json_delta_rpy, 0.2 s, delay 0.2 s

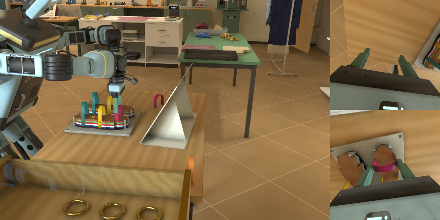R 527 -73 105, 0 -1 -100, 3 -100 1, 66. L 401 348 158, 1 -1 -100, 2 -100 1, 81. Base. Camera 902 -1458 636, -11 93 -35, 99 12 2

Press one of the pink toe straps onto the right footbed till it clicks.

{"right": {"position": {"x": 0.1, "y": 0.1, "z": -6.2}, "grip": 0.50}}
